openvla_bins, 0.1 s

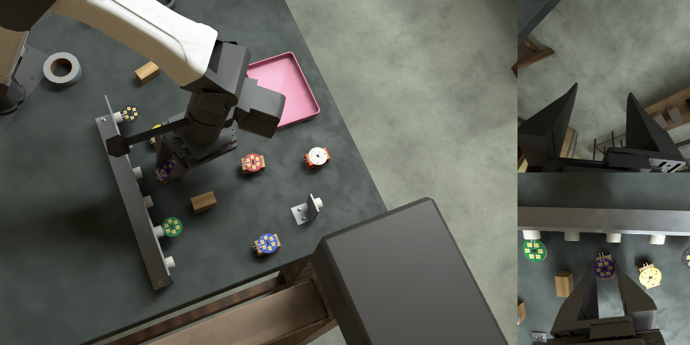R -144 -3 943, -28 47 84, -57 -78 25, 29. L 165 -490 1052, -11 34 93, 41 -84 35, 75. Camera 1717, 6 -35 -94

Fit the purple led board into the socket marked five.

126 127 126 129 126 129 63 128 128 128 128 128 128 255
